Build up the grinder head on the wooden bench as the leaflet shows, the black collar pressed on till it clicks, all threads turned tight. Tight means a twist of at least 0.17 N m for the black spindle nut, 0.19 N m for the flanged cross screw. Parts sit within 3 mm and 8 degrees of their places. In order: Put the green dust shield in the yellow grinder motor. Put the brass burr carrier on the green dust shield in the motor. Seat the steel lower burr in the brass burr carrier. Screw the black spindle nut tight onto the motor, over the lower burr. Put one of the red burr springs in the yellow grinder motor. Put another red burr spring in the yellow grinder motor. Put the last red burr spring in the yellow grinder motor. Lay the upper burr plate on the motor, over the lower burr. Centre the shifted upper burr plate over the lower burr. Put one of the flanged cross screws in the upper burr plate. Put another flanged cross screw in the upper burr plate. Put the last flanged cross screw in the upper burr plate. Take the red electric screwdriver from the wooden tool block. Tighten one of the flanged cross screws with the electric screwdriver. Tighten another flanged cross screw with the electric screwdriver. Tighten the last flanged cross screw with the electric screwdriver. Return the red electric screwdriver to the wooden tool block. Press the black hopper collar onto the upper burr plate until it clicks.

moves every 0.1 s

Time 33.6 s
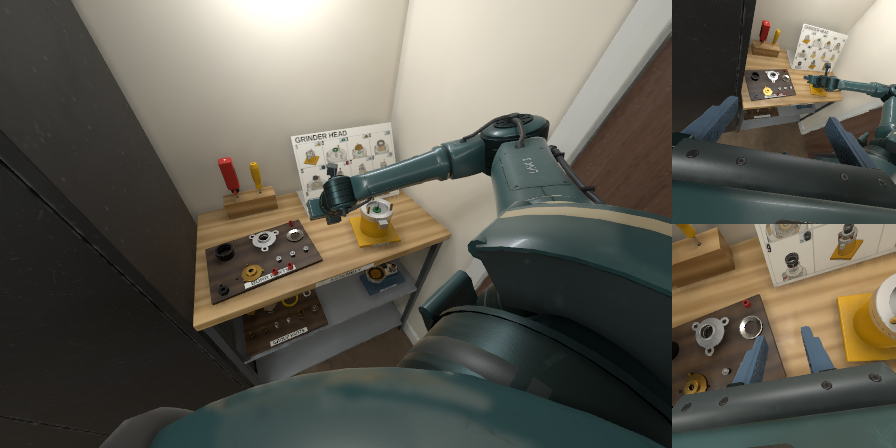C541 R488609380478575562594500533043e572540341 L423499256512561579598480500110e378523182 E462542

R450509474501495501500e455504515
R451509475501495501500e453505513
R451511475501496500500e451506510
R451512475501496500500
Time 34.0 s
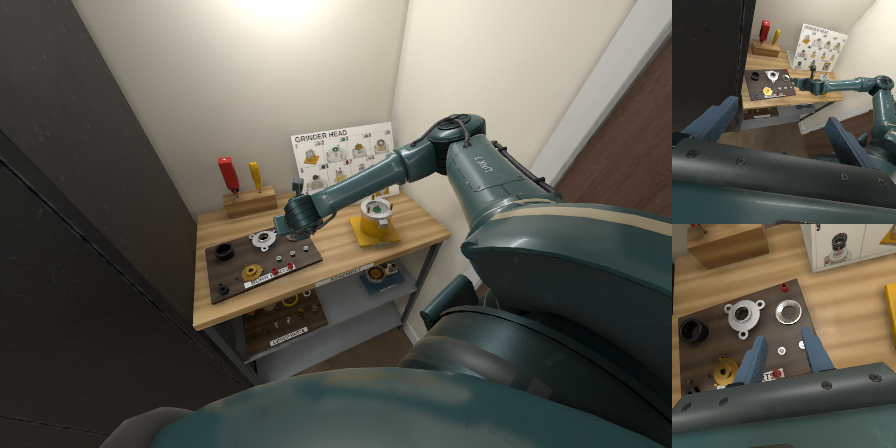C541 R467613369474574562592500539043e552541347 L423499256512561579598480500110e378522182 E462542

R451514475502495501500
R452515475502495501500
R454518476501495501500e451515495
R456520477501495501500e454515492
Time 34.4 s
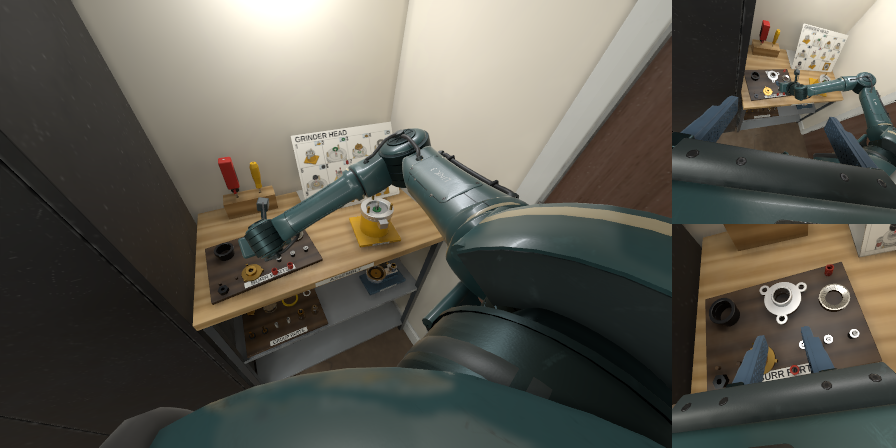C541 R448620359469573561589500545043e532548347 L423499257512561579598480500110e378523182 E462542

R462522480502495501500e463516491
R470524484501496501500e469518490
R482521491501497501500
R491517495
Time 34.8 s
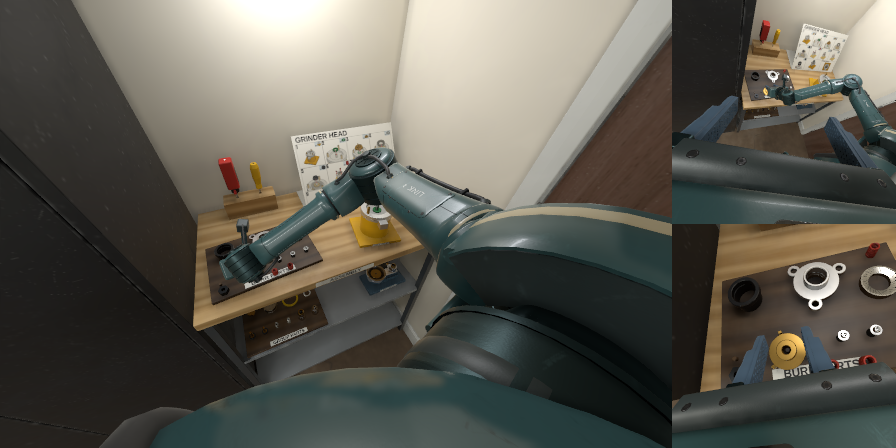C541 R437629353465571561587500550043e519554343 L423500256512561579598480500110e378523182 E462542

R497510498
R499504500500499500500
hold
hold
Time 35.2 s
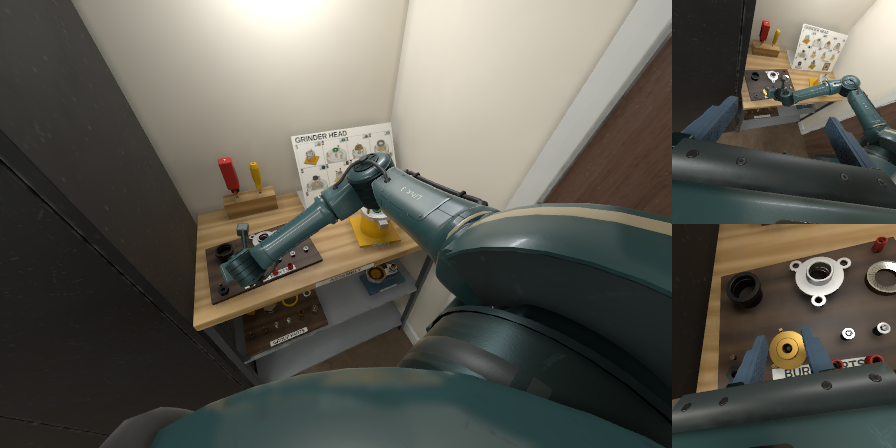C541 R437631353465571561586500550043e518556342 L423499256512561579598480500110e378523182 E462542

R500508499
R500516499
R500519499
R500515501
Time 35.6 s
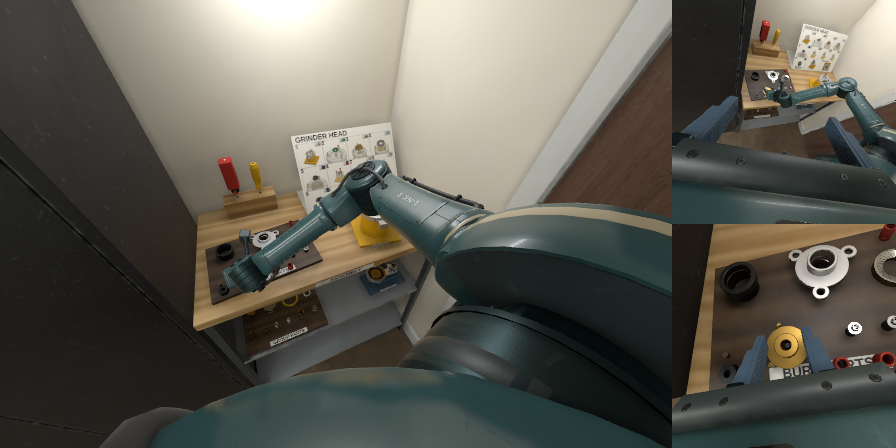C541 R436637353465571561586500550043e517559341 L423499256512561579598480500110e378523182 E462542

R500510500
hold
hold
R500500500500500500481
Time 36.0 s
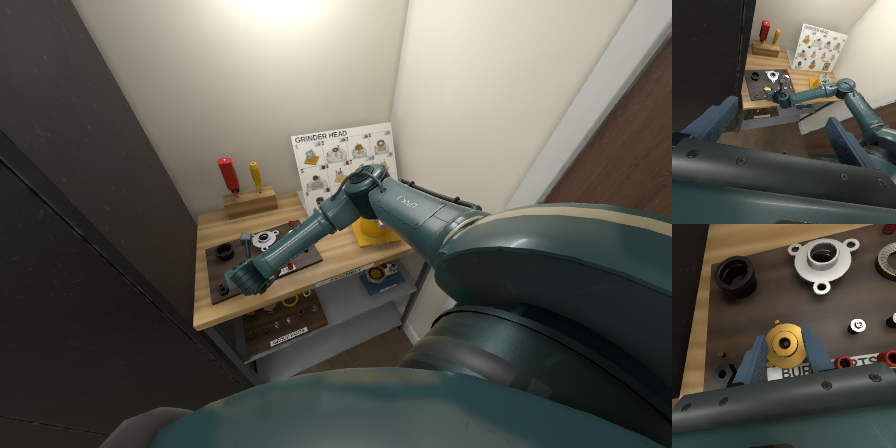C541 R436639353465571561586500550043e517561341 L423499256512561579598480500110e378523182 E462542

hold
hold
hold
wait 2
R500491500
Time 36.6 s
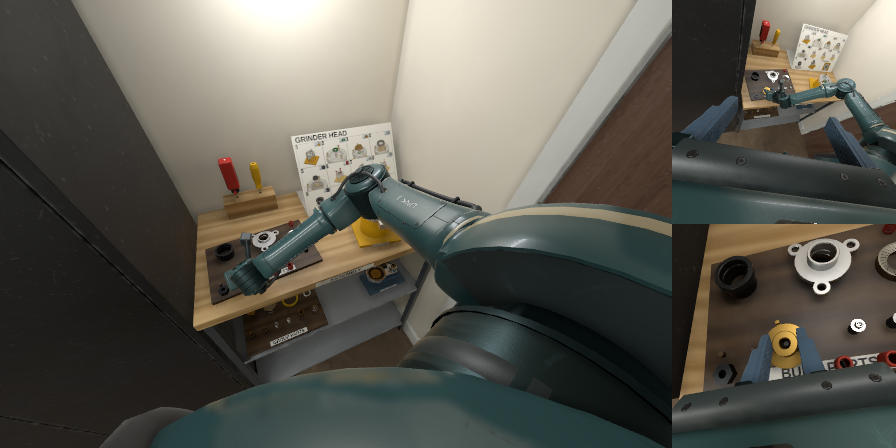C541 R436639353465571561586500550031e517561341 L423499256512561579598480500110e378523182 E462542

R502481501
R510469506e513479509
R521464511e526472513
R532464517500499500500e537473513
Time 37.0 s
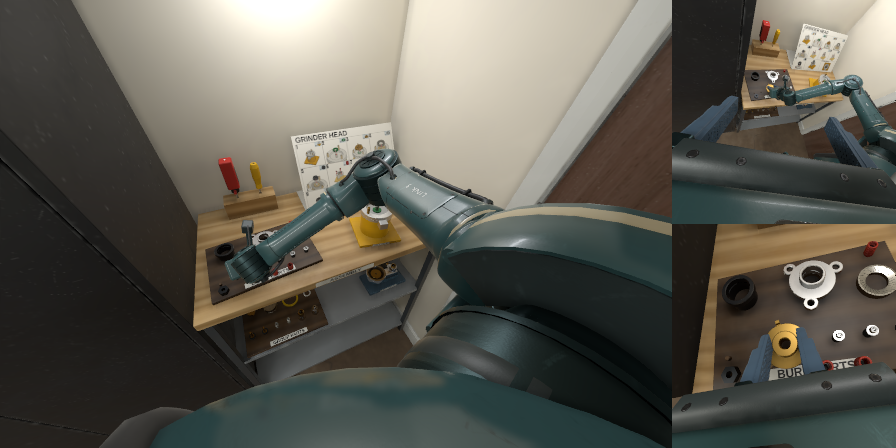C541 R441628355465571561586500551031e523554344 L423500256512560579598480500110e378523182 E462542

R540469521e547476511
R546475524e551480507
R548479524e555482503
R549482525e555486498
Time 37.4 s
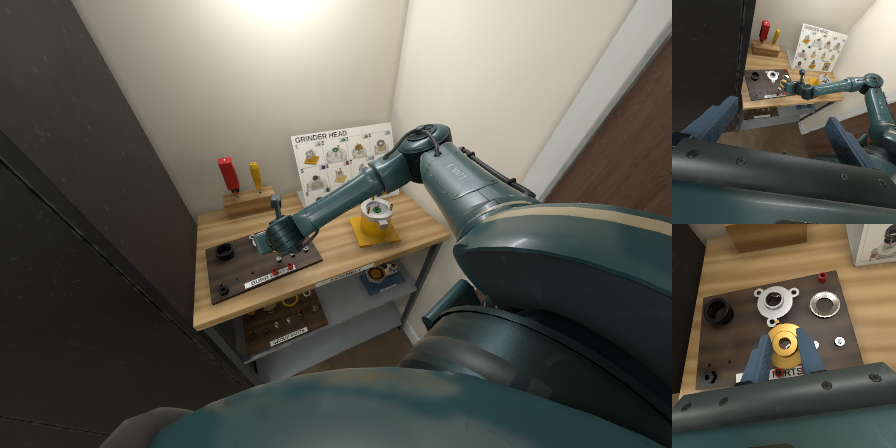C541 R459617364464571560586500551031e544545347 L423500256512560579598480500110e378523182 E462542

R549483525e556487494
R549485525e556490490
R550487525e555492485 Le500501500
R550487526e554494480
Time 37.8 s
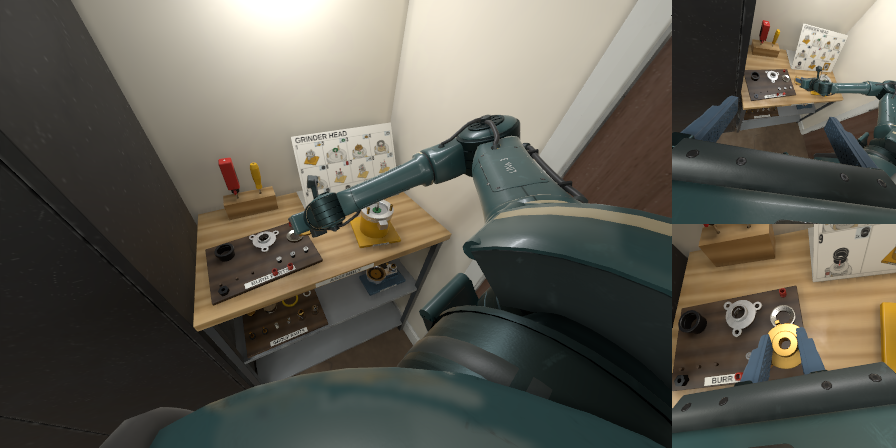C541 R479611375464571560586500551031e567540343 L423500256512560579598480500110e378523181 E462542

R550489526500499500500e550497477
R550490525
R551491526
R551493526
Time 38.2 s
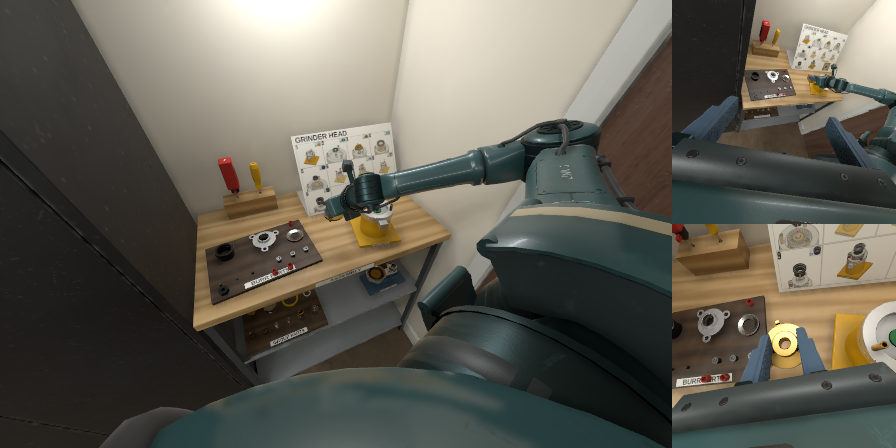C541 R500607385463571560585500552031e587540333 L423500256512561579598480500110e378523181 E462542

R551493527
R551495526
R550496525
R544498522
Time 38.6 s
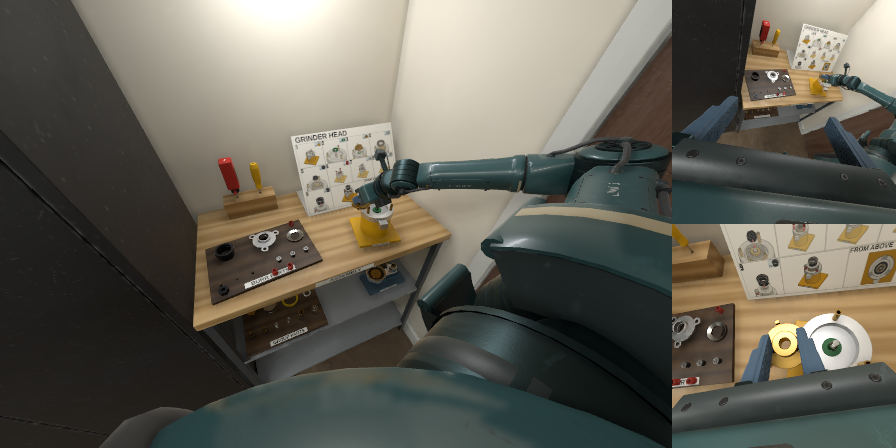C541 R521604396463571560585500552031e599543321 L423500256512561579598480500110e378523181 E462542

R537501518
R526505513
R516506508
R507504504
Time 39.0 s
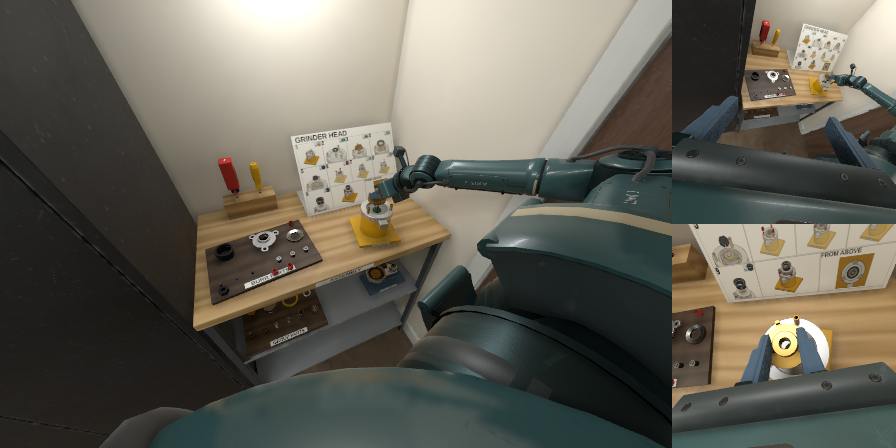C541 R533606402464571560585500552031e603543318 L423500256512561579598480500110e378523181 E462542

hold
R500499500501499500500
hold
R500500499500500500500
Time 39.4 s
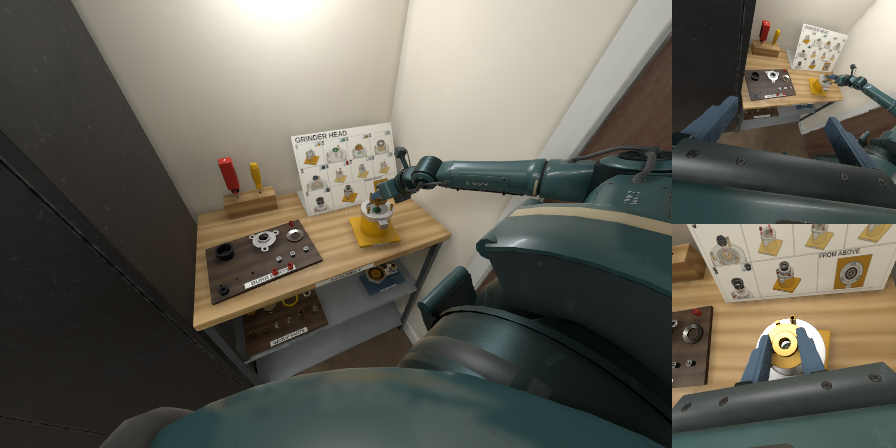C541 R534606402463571561585499552031e603544317 L423500256512561579598480500110e378523181 E462542

hold
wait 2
R500501500
R500504500
R500506500
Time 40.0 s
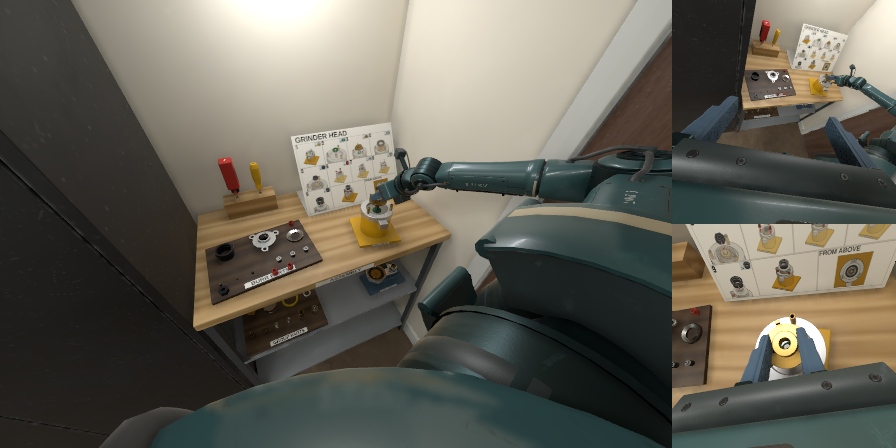C541 R534608402463571560585499552031e603543318 L423500256512561579598480500110e378523182 E462542

R500506500
R500505500
R500505499
R500505499
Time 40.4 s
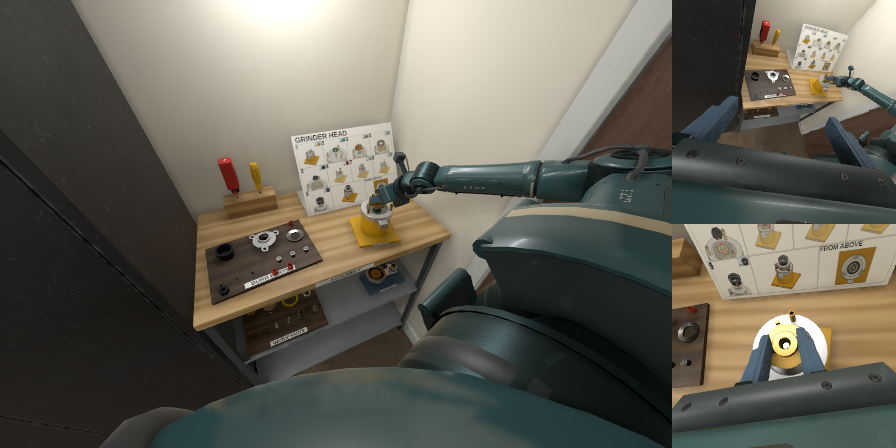C541 R533610402463571560585499552031e602543318 L423500256512561579598480500110e378523181 E462542

R500505500
R500505500
R500505500
R500505499
